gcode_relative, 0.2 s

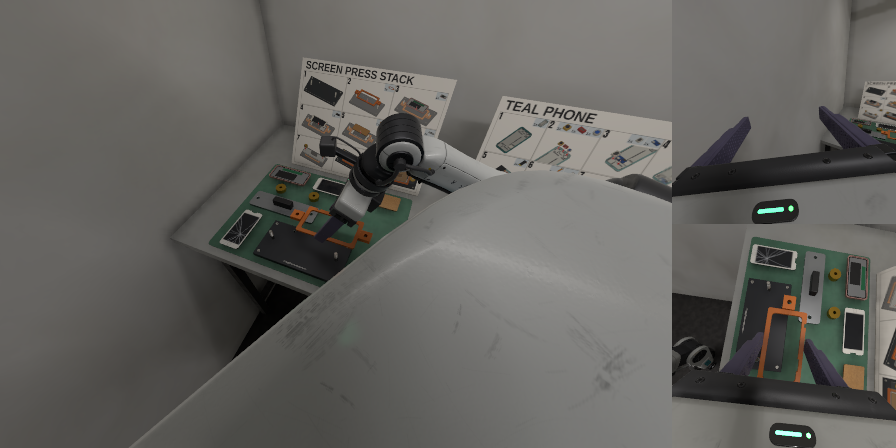R 381 -262 82, 40 18 -90, 43 -90 1, 76. L 361 384 427, 91 -41 -11, -41 -91 0, 128. Base. Head -42 52. Camera 125 -51 506, 45 -41 -79, -68 -74 0

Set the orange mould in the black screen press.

T1 G91 G1 X13.1 Y37.2 Z-3.0 A-0.1 B-0.3 C0.1 S71.0
